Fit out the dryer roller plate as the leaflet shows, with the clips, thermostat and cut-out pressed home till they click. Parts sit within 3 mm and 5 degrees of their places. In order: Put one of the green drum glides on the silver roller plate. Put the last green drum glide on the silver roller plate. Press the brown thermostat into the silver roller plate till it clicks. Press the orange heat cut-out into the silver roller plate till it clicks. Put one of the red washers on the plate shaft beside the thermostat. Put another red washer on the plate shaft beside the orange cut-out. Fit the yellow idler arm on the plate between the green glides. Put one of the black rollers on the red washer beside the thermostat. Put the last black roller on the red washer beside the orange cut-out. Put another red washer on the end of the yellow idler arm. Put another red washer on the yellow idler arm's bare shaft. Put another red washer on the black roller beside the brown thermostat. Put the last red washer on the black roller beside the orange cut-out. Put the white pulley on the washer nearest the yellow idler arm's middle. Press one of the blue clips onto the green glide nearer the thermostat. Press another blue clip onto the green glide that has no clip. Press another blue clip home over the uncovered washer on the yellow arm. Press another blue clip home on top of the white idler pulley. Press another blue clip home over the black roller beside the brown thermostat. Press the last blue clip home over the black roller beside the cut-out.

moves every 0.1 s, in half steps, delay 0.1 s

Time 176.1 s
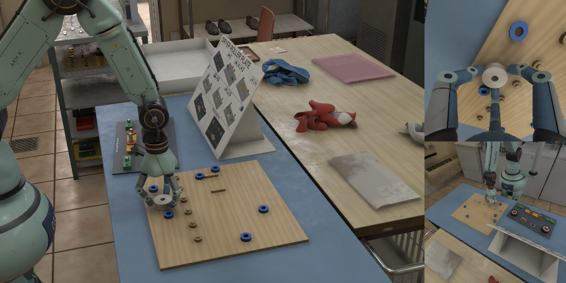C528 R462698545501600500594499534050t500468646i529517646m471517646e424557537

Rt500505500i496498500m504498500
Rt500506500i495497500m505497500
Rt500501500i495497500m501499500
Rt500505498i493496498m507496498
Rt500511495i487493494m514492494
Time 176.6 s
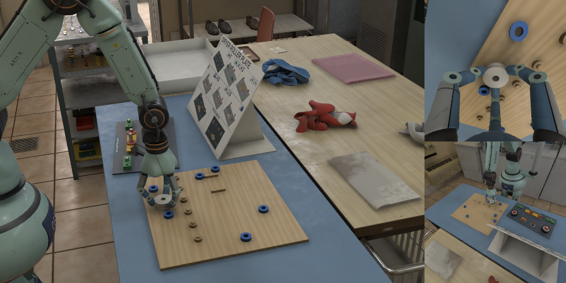C528 R462698545501600500594499534043t500472647i526515647m474515647e424557537

hold
Ri488493495m514492494
R499492502t500511496i486492494m515491493
R498476503t500513495i484491493m517490492
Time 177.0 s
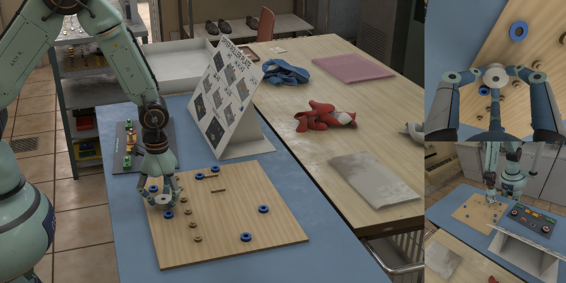C528 R462698545501600500594499534041t500473646i525515646m475515647e424557537

R492458518t500514495i482490492m518489492
R483446541
R474448566499504502500
R467462582501506503500
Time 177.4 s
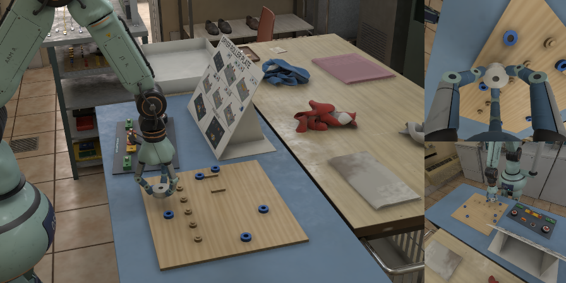C528 R461690549501600500594499534041t500473646i525514646m475514646e417552538

R465474590502506501500
R463482594502506501500
R462490596502506501500
R462496596502508501500
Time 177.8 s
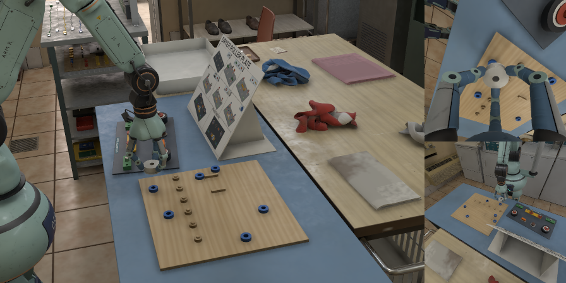C528 R453683569501600500596500529041t500473646i525514646m475514646e409548546

R462498596501508503500
R462500596501508503500
R462500596502508501500
R462500596502508501500
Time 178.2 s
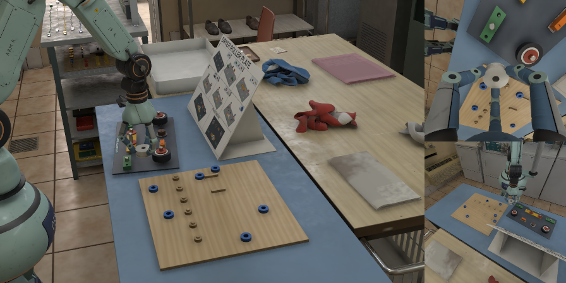C528 R445682590500600499597500523041t500473646i525514646m475514646e405549555

R462502596502508501500
R462502596502506501500
R463502594502506501500
R466502589502506501500
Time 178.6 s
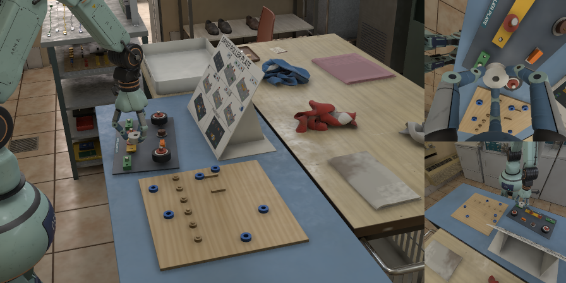C528 R436682611500600499598500518041t500473646i525514646m475514646e402553566

R471504575502504501500
R476504558
R484506537502502501500
R493508521
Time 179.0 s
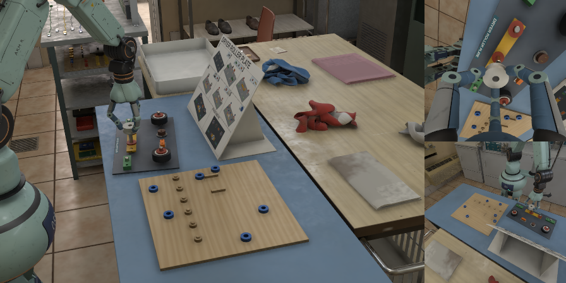C528 R429683628500600500599500515041t500473646i525514646m475514646e400557575

R497508510
R499506502
hold
R501502498
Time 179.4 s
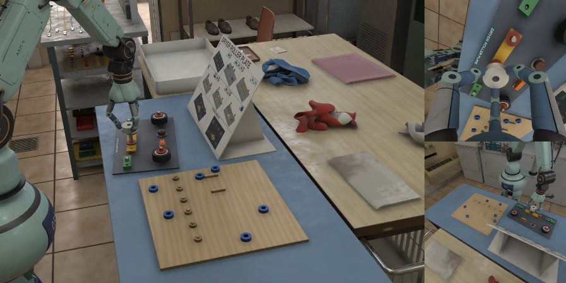C528 R428685631500600500599500514041t500473646i525514646m475514646e399559577

hold
hold
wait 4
R502502501
R502504501
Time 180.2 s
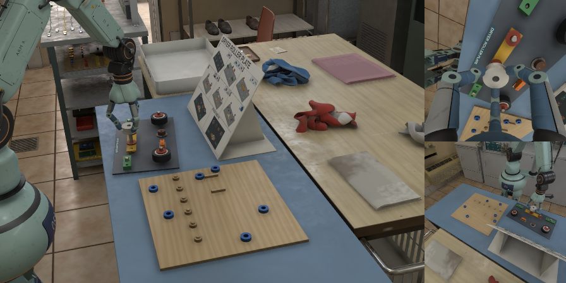C528 R428685630500600500599500514041t500473646i525514646m475514646e400559577

R502508501
R500510500
R500510500
R500510500
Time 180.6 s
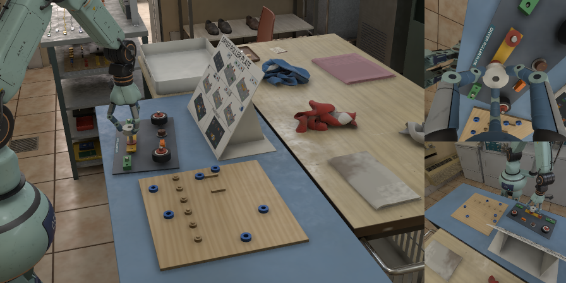C528 R429687631500600500599500514041t500473646i525514646m475514646e400560578

R500510500
R500510500
R500510500
R500510500
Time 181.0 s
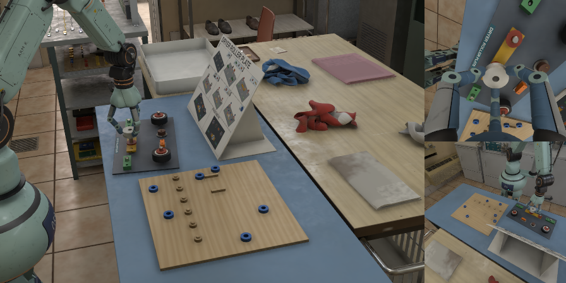C528 R429689631500600500599500514041t500473646i525514646m475514646e401561579

R500510500
R500510500
R500510500
R500510500
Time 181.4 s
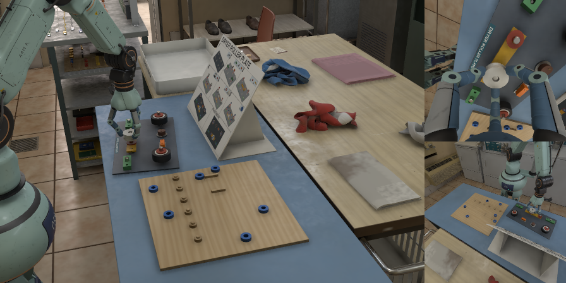C528 R429692631500600500599500514041t500473646i525514646m475514646e401562580

R500510500
R500510500
R500510500
R500510500
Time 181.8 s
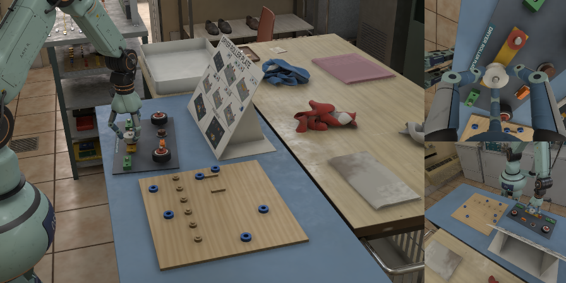C528 R429694631500600500599500514041t500473646i525514646m475514646e402563581

R500508500
hold
hold
R500502500t500513495i482491492m518491492
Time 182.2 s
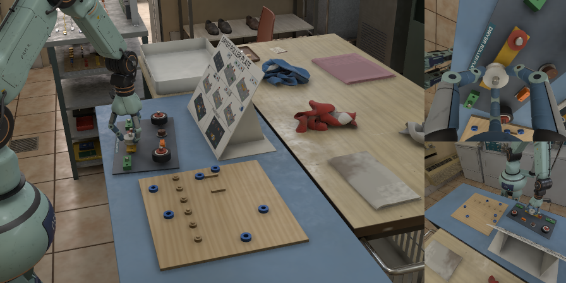C528 R429695631500600500599500514041t500473646i525514646m475514646e403564581

Rt500504500i490496498m510495498
Rt500484505i510507505m490506505
Rt500464505i533520504m467519504
Rt500452500i537521501m463521501
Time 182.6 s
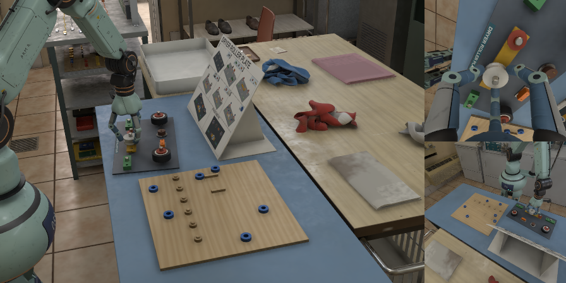C528 R429695631500600500599500514054t500464650i529518649m470517650e402564581

Rt500463495i531517496m469518496
Rt500480495i520511495m480511495
Rt500494498
Rt500498499
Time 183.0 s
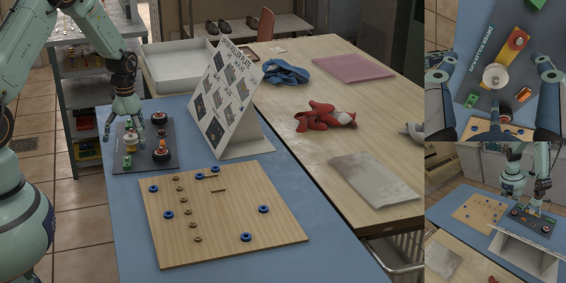C528 R429695631500600500599500514142t500419647i569540647m431540647e403564582

Rt500498499
R500498500t500501500i497498500m503499500
R501488498t500514500i490494500m510495500
R505474496t500513500i490494500m510495500
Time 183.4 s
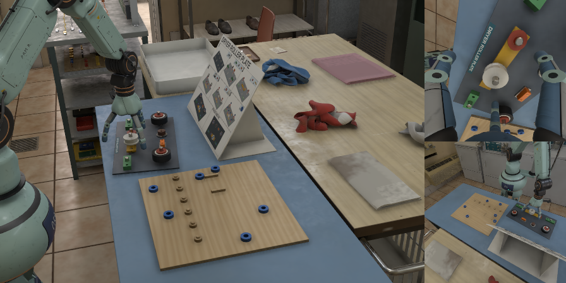C528 R429695631500600500599500514142t500420647i568539647m431539647e403564581

R510468490t500510499i491495499m509495499
R516470484t500505499i491495499m509495499
R523474481t500505500i490494500m509495500
R527478476t500505500i489494500m510494500
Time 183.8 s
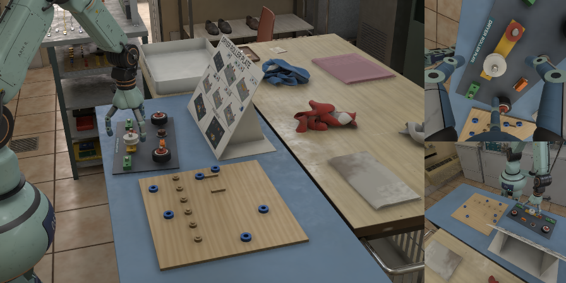C528 R431688628500600501599500514113t500434646i555532646m445532647e402561578

R528484475t500506500i489494500m510494500
R529486473498502499500t500508500i490494500m510494500
R529490473t500508500i490494497m510494499
R529492473t500509500i490494494m510494495
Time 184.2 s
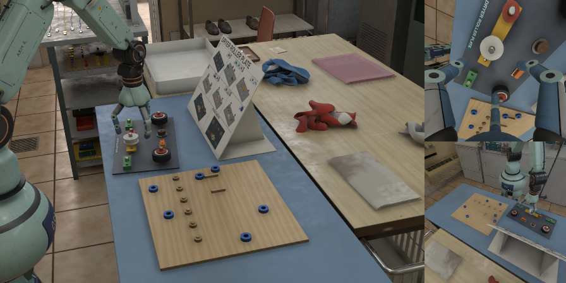C528 R439685621500600500599500513085t500444647i541523646m458524646e404558572

R530492471t500508500i489494489m510494491
R530494471t500508500i489493489m512493488
R531496474500502500500t500512495i491495493m510494491
R532496472t500512491i497498497m504498495
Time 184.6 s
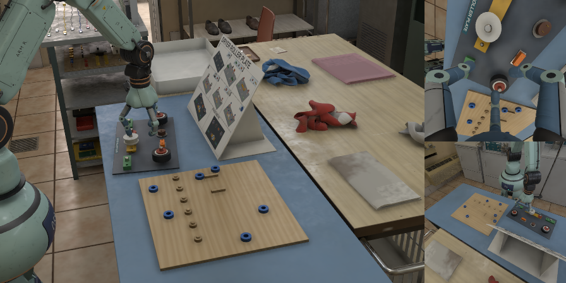C528 R445683615500600500599500513055t500456645i527515634m473516634e407557568

R532496472t500512489i498499499m502499498
R530498471t500512491i498499499m502499499
R530498471t500506499i496498498m504497498
R530498471501502498500t500494505i499499500m502499500
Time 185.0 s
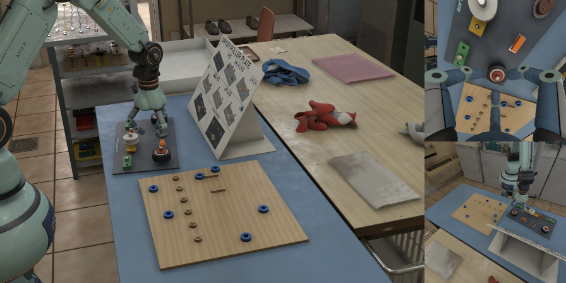C528 R452682609499600500599500512041t500471635i524514632m476514632e410557565

R531500474t500497501
R532500472498502499500t500502496
R530500471t500506494
R530502471
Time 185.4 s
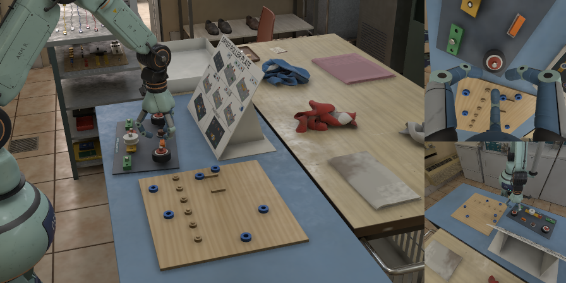C528 R458682603500600500599500511041t500469635i524513633m476514633e412557563

R532502472500502500500t500503499
R531502474
R532502472
R530504471
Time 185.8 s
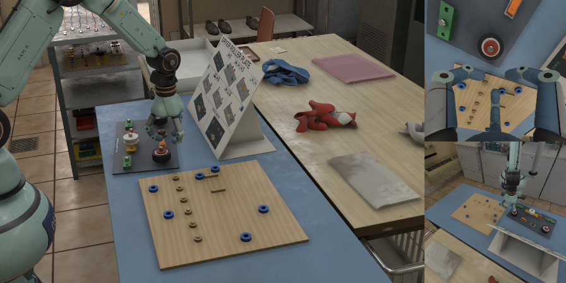C528 R465683597500600500599500510039t500473633i524513633m476514633e415558560

R530506471
R529506473500502500500
R529508473
R531510474
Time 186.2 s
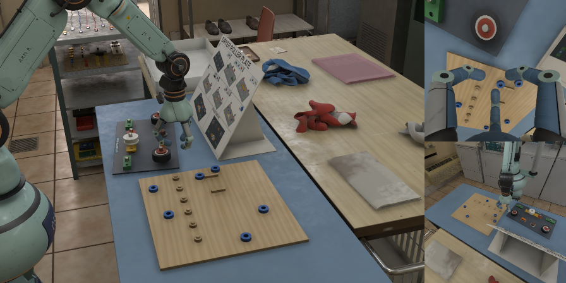C528 R472684591500600500600500509039t500473633i524513633m476514633e419559557

R531512474
R529512473
R528516475
R528520475499502497500
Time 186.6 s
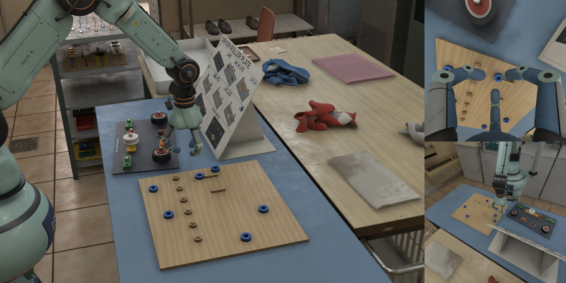C528 R478687585499600500600501509039t500473633i524513633m476514633e423562555

R525524477
R521528480500500500500
R518534485
R513536489
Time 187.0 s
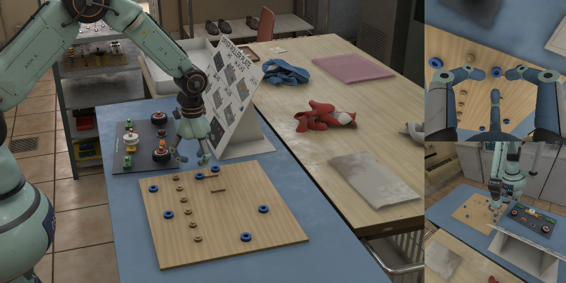C528 R484693580500600500600500509039t500473633i524513633m476514633e428566554

R507530495
R501524498
R500516500
R500510500
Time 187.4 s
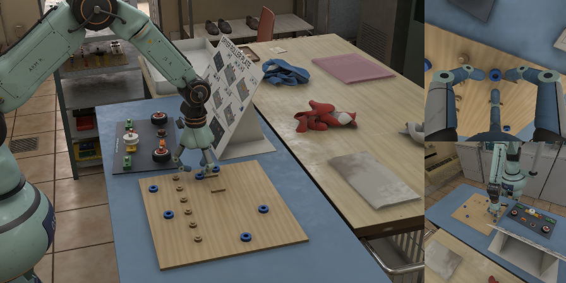C528 R485699579500600500600500509039t500473633i524513633m476514633e432570554

hold
hold
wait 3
R500502500
R501504498500502500500
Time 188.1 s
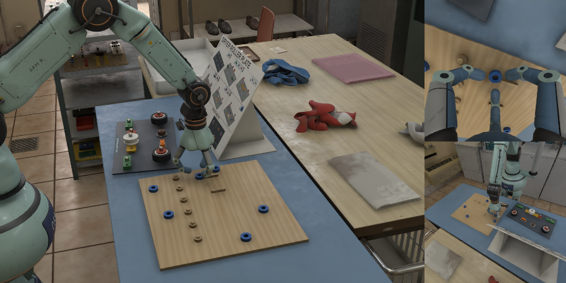C528 R485700579500600500600500509039t500473633i524513633m476514633e432571554

R502506497
R504506498
R503508499
R500508500
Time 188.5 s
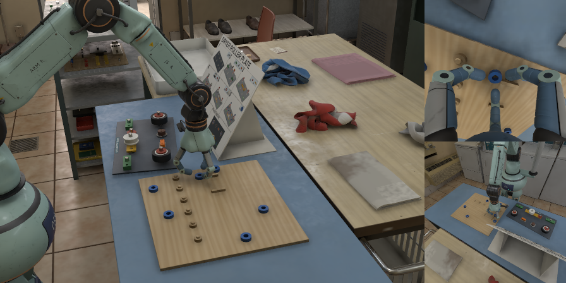C528 R486701578500600500600500508039t500473633i524513633m476514633e433572554

R500508500
R500508500
R500508500
hold
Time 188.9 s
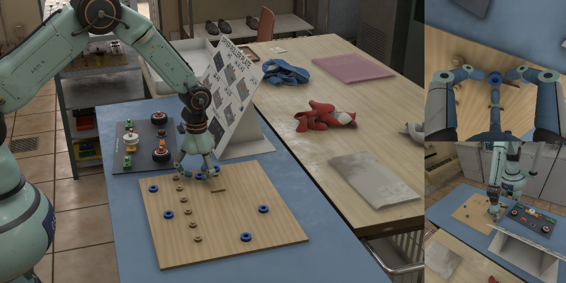C528 R485703578500600500600500508039t500473633i524513633m476514633e434573555

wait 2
Rt500505500i495498500m504497500
hold
Ri495498500m504497500
Rt500503500i495497500m504498500
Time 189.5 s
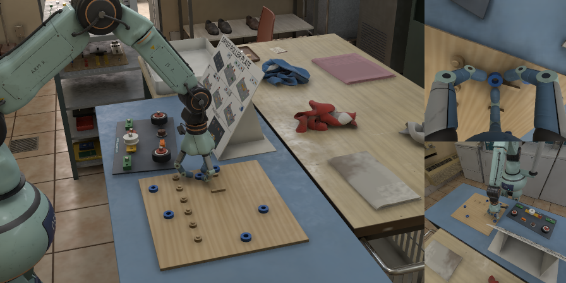C528 R485703578500600500600500508031t500477633i520512633m479511633e434573555

Rt500503500i496497500m505498500
Rt500503500i496497500m505498500
Rt500503500i495497500m504498500
Rt500499500i499500500m501500500
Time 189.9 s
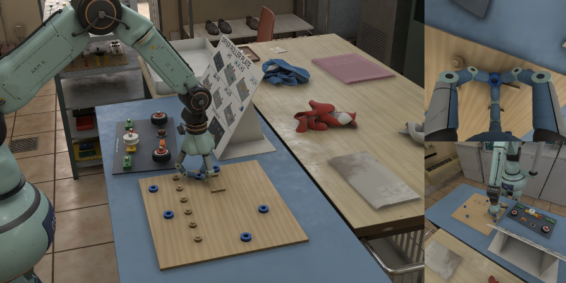C528 R485703578500600500600500508022t500480633i516509633m484510633e434573555

Rt500502498i496498497m504498497
Ri495497496m505497496
R500494500t500504498m505497497
R499478502
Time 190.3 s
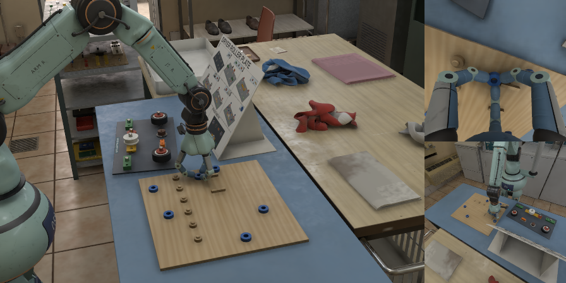C528 R485703578500600500600500508021t500480632i515508632m485509632e434573555

R493460508i495497497m505497497
R482442524t500505498i494497497m506496497
R469434542t500505497i493496496m507495496
R456442560
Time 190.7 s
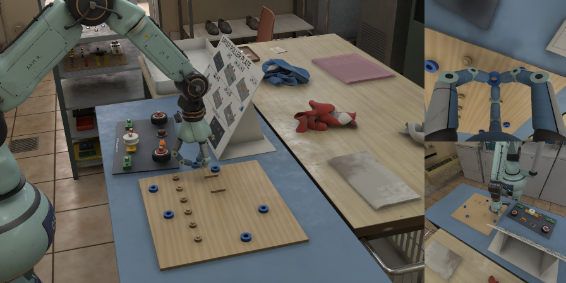C528 R483693582500600500600500508020t500480633i515508633m485509633e429568555

R447456573500498500500t500506496i492495495m508494494
R442472578
R441482584t500507496i491495494m510494493
R441488584501498503500t500508495i490494493m510493493
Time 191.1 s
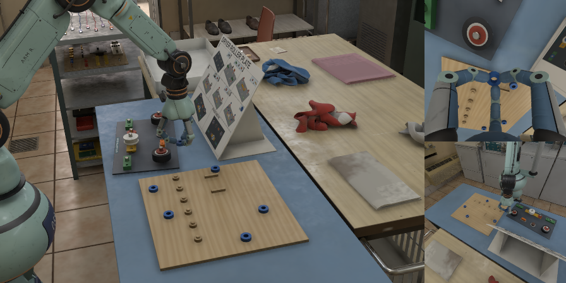C528 R471684598501600500600499509020t500480633i515508633m485509633e420561560

R441492584
R439498583500498500500t500509495i489494493m511493492
R439500583500498500500
R441500584
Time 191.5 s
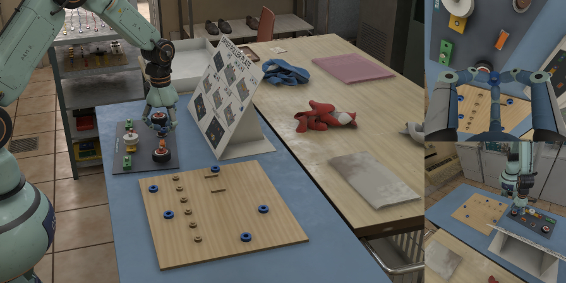C528 R458683617501600499599499510020t500480633i515508633m485509633e413561568

R441500584502498501500
R439500583
R439502583502498501500
R439504583
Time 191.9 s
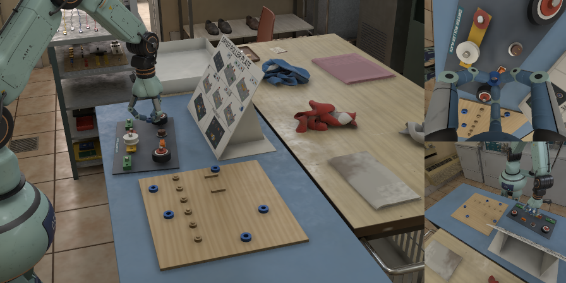C528 R444683636501600500599499511020t500481633i515508633m485509633e407564578

R441506584502498501500
R441510584
R442516582500498500500
R445524577
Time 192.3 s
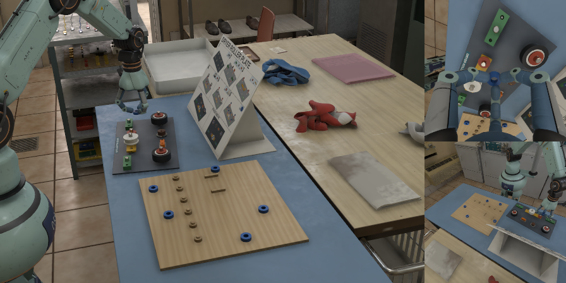C528 R431685654501600500599500513020t500481633i515508633m485509633e401570588

R454532564502498501500
R469536542
R483534525m510491492
R493526512
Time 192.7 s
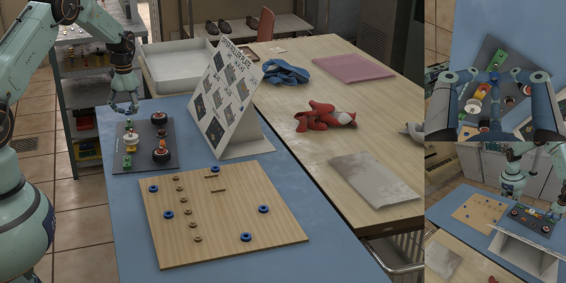C528 R422692666500600500599500514020t500481633i515508633m485509633e397579598

R498518503
R500510500
hold
R501502498
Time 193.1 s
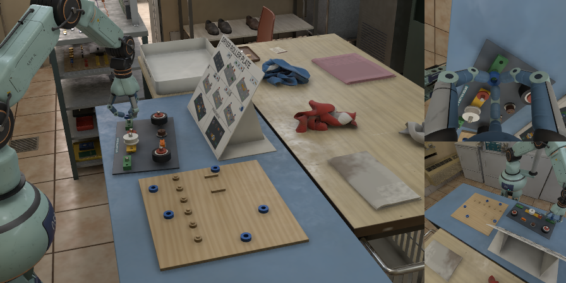C528 R422695667500600500599500514020t500480633i514508633m485509633e397583600

hold
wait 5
R499500502
R500502504
R499504506
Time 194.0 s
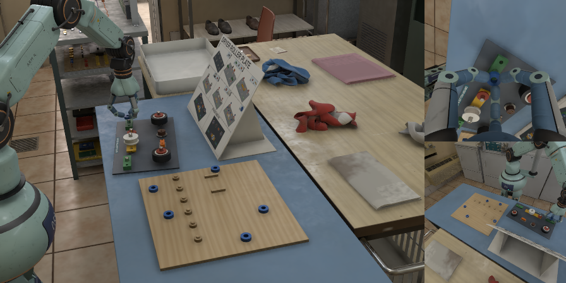C528 R422695668500600500599500514020t500480633i514508633m485509633e397583600

R500508504
R500510500
R501510498
R500508500
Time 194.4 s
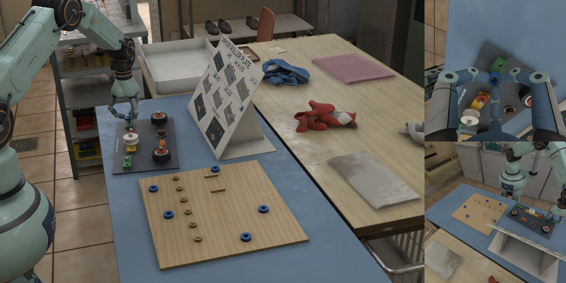C528 R422697668500600500599500514020t500480633i514508633m485509633e397584600

R500510500
R500510500
R500510500
R500510500
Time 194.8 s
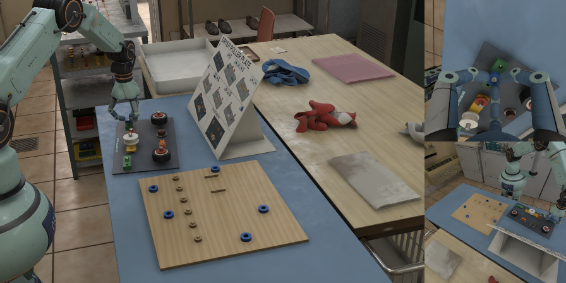C528 R422699668500600500599500514020t500480633i514508633m485509633e397585601

R500512500
R500514500
R500518500
R500522500
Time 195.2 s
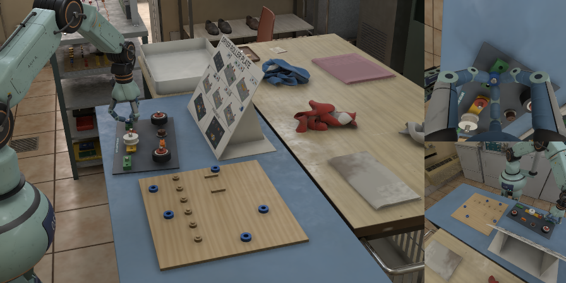C528 R422700668500600501599500514020t500480632i514508632m484509633e397586601

R500524500t500509496i489494493m512493493
R500526500
R501502503
hold
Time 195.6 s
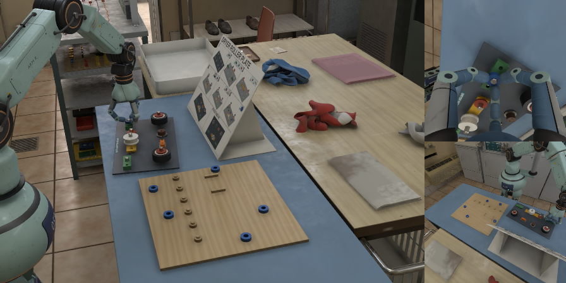C528 R422700668500600501599500514021t500480632i514509632m484509633e398586601

hold
hold
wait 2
R500502500
R500500500t500506497i492495495m509495494
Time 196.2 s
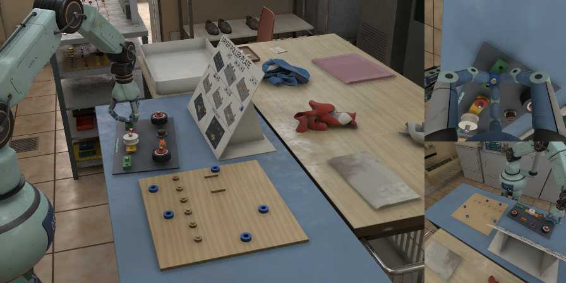C528 R422700668500600500599500514020t500480632i514509632m484509633e397586601

Rt500502499i497498498m503498498
Rt500499500i501500500m499500500
Rt500496500i503502500m497502500
Rt500494500i505503500m495503500
Ri507504500m494504500
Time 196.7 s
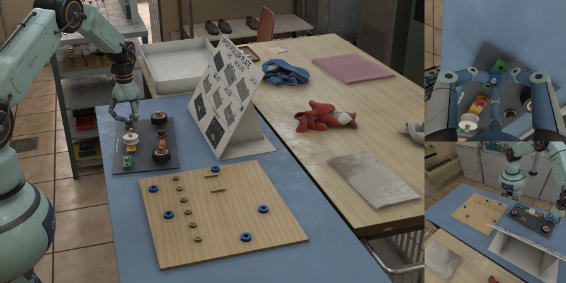C528 R422700668500600500599500514022t500479632i515509633m484509633e397586601

Rt500498500m496502499
hold
hold
hold
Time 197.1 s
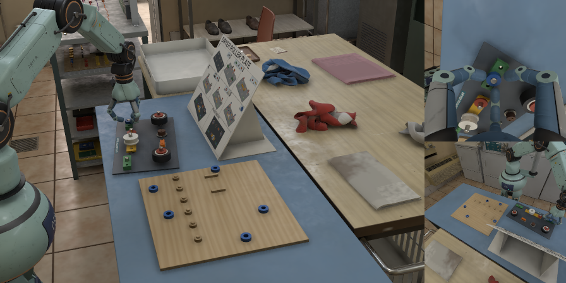C528 R422700668500600500599500514034t500475633i521513633m478512633e397586601

R500496500
R501482498
R502466492t500498500i502501500m498501500
R508450470
R516442447
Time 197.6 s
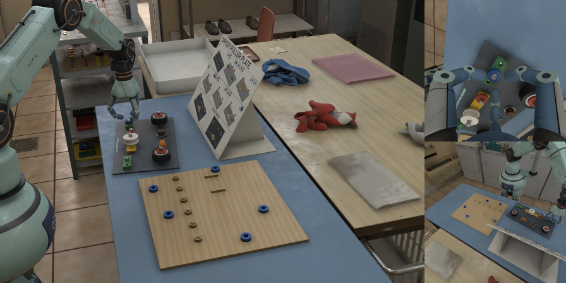C528 R422696667500600500599500514035t500474633i522513633m478513632e397583600

R524448426
R527464412
R529476404
R531484400497498501500
